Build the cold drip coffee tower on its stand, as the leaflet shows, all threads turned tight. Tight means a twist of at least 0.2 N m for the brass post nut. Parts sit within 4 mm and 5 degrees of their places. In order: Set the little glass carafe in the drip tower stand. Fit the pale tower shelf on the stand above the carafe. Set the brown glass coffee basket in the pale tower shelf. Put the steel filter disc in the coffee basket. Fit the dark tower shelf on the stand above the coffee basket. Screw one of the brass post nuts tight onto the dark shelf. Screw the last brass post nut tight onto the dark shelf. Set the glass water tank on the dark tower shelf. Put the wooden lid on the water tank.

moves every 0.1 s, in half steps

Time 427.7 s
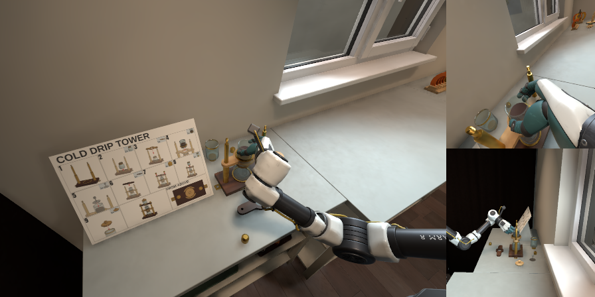C544 R523624378445563555571500570050t516515624i523580625m505579625r490543556l478541551e590638304

Rt500515498i500492499
hold
Rt500511499i500494500m500495500
Rt500504500i500498500m500498500
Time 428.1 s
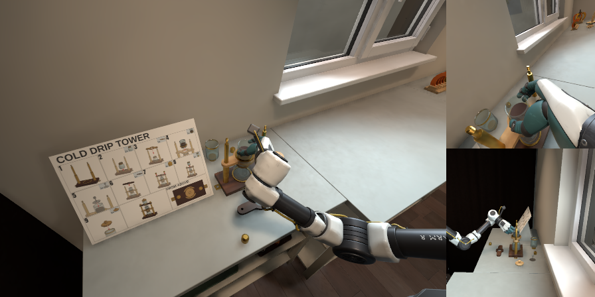C544 R523624378445563555571500570050t516514624i524579625m506579625r490543556l478541551e590638304

Rt501499500i499501500m500501500
Rt501497500i499504500m500503500
Rt501496500i500505500m500505500
Rt500493500i500507500m500507500r500498503l500499501
Rt499495500i500504500r501497504l501498505
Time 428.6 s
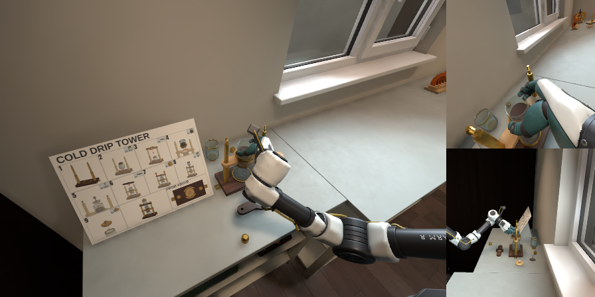C544 R523624378445563555571500570061t516509624i524585626m506585625r490542557l478541552e590638304

Rr500498506l500499504
R503494495m501500500
R509484489t499500500l500500502
R519472480r500500502
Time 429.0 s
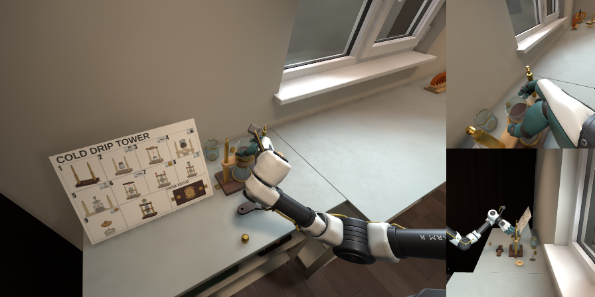C544 R523623378445563555571500570066t515506624i523587626m506587625r490540563l478540556e590638304

R533460469r500500502l501500502
R544458464501498502500r500500502
R559476468502492501500r500500502l500500502
R568498478502486501500
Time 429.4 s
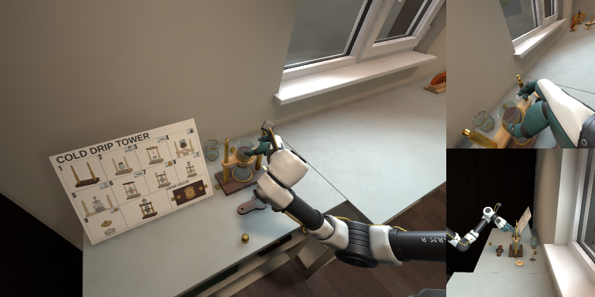C544 R531617372444562554570501572066t515506624i523587626m507587625r490540565l478540558e593641303

R562514490502484501500
R546514495501488502500l501499501
R524510497
R509502495500498500500
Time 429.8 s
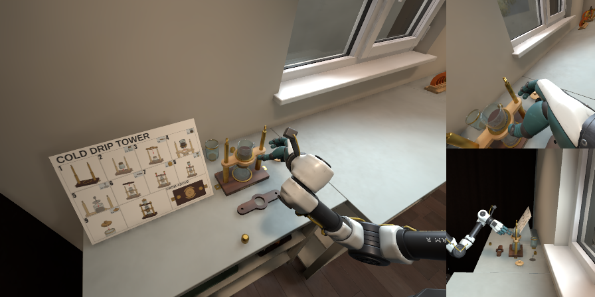C544 R540620371439561550563501577066t515506624i523587626m507587625r490540566l479539560e606647305

hold
R501496498
hold
hold
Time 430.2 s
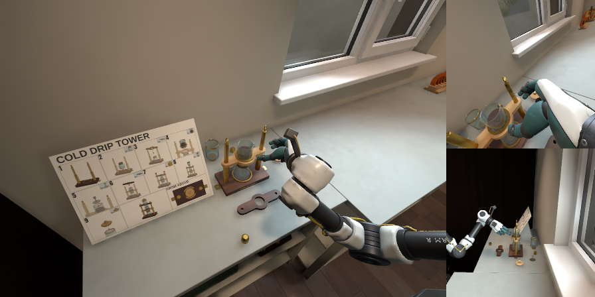C544 R540620371439562550563500578066t515506624i523587626m507587625r490540566l479539560e606647306

hold
hold
R502498499
hold
hold
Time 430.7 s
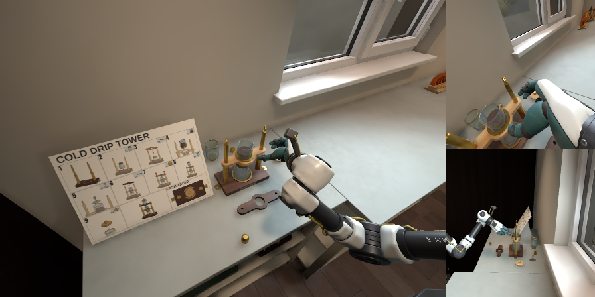C544 R540620371439562550563500577066t515506624i523587626m507587625r490540566l479539560e606647306

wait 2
Rt500498500i499503500m499495499
Rt500492501i497509501m498478490
Rt500486500i494514500m499464472
Rt500485499i494514498m500466460
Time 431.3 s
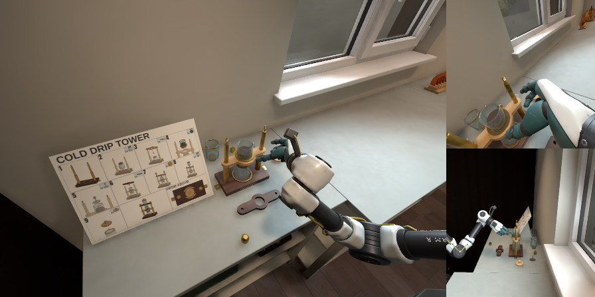C544 R540620371439562550563500577068t515495625i519600626m503555604r490540566l479539560e606647306

Rt500490498i495508498m503482463
hold
hold
Rm500499498
hold
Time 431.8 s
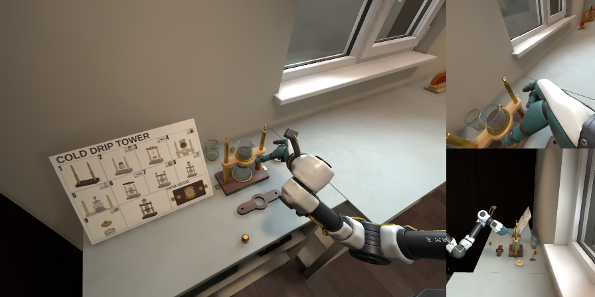C544 R540620371439562550563500577072t515487623i515605624m506544574r490540566l479539560e606647306

Rm500500499
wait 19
R518504505t500506502i500490502
R538512516501498502500t500512502i500483502
R561524536501496502500t500511501i500485501
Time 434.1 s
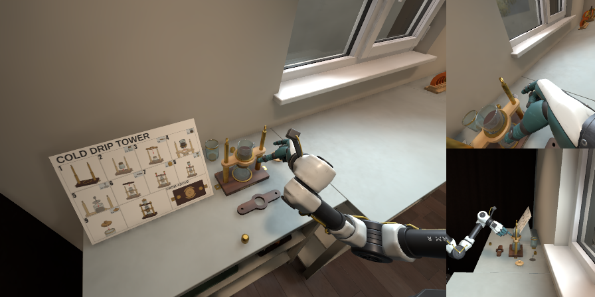C544 R543622373438561550563501578061t515494625i515595626m506544574r490540566l479539560e611648309

R569528557501494502500t500511500i500489500
R552524583502490501500t500509500i500490500
R522514602503486503500t500511500i500489500
R486500613501484502500t500510500i500489500
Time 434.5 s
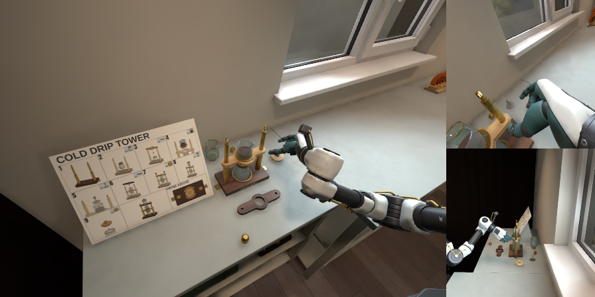C544 R552627388434560546558500581040t515507625i515580626m506544574r490540566l479539560e636640330

R462492611501482502500t500509500i500489500
R450494611501480502500t500509500i500494500
R453508608502474501500t500509500i500496500
R472536596503468503500t500502500i500497500
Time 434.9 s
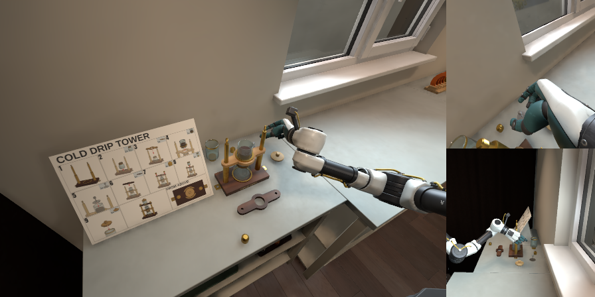C544 R545627406429559539549501587025t515518625i515571626m506544574r490540566l479539560e636629340

R497562580504462505500t500503499i500493499m500500499r500500499l500500499
R522582552504462505500t500505500i499499500m500500501r501500500l500501500
R533586528503464503500t500506499i500497499m501500500r500500499
R531572507501472504500t500503500i500503500m500500501r500500501
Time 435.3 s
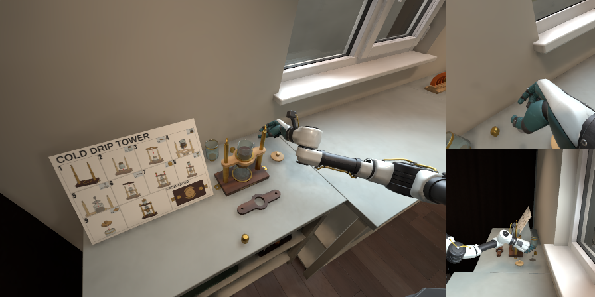C544 R545642420420557520524500597016t515524624i515567625m506543574r490540566l479539560e647623344

R525548499501482504500
R514524498l500499500
hold
hold
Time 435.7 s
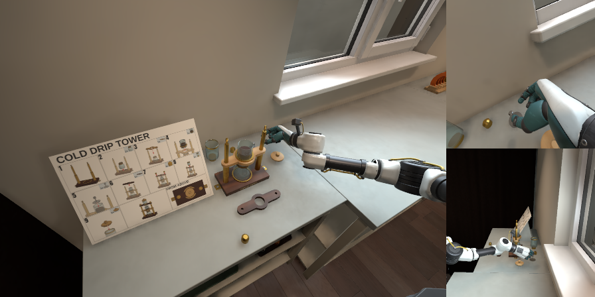C544 R548649420418555513516500599016t515525624i515569625m506544575r490540566l478539560e651622344

hold
hold
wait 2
R489506499
R475518501
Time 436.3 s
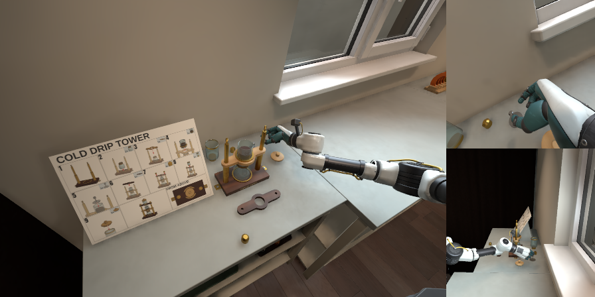C544 R547650421418555513516500599016t515525624i515569625m506544575r490540566l478539560e650623344

R467526501
R468526503t500505500i500495500
R470524503
R475520501t500505500i500495500
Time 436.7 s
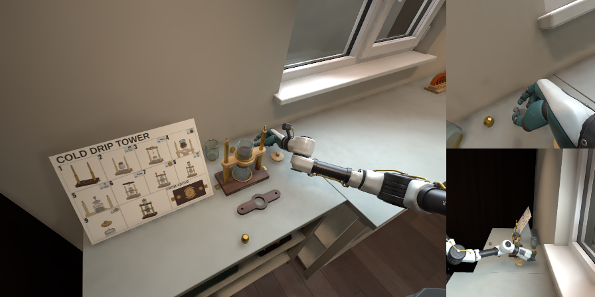C544 R540656422418555513516500599010t515529624i516565626m506544575r490540566l478539560e639631339

R485510498t500504500i500495500
Rt500504500i500495500
R499496498500500500500t500504500i500494500
Rt500505500i501494500
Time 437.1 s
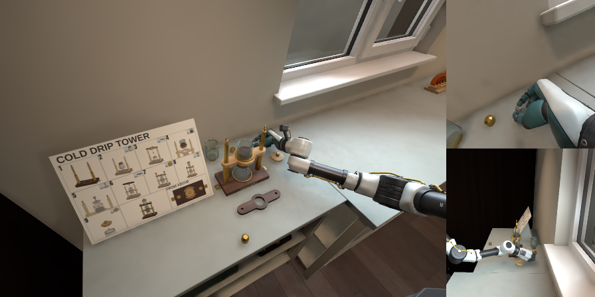C544 R539657422418556513516500599004t515533625i516559626m506544575r490540566l478539560e636632338

Rt500501499i500498499
Rt500506498i501494498m500500498r500500498l501501499
Rt501510496i502490496m500500497r500500497l501500497
Rt501511497m500500497r500500497l501500497
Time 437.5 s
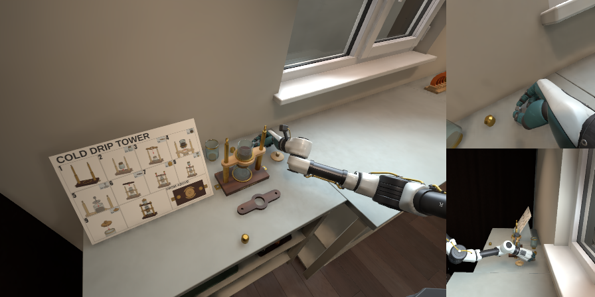C544 R539657422418556513516500599002t515534624i516558625m506544572r490540564l479539558e636632338

Ri501490497m500500497r500500497l501500497
Rm500500497r500500497
Rt501508498i501492498m500500497r500500497l500500498
Rt501507498i501493498m500500497r500500497l500500498
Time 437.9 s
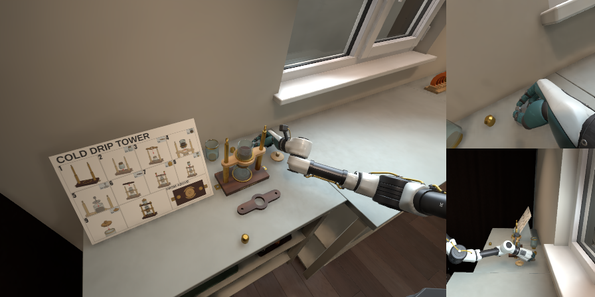C544 R539657422418556513516500599002t515534624i516558626m506544569r490540561l479539555e636632338

Rm500500497l500500498
Rm500500497r500501498l500501498
Rm500500497
R503484497
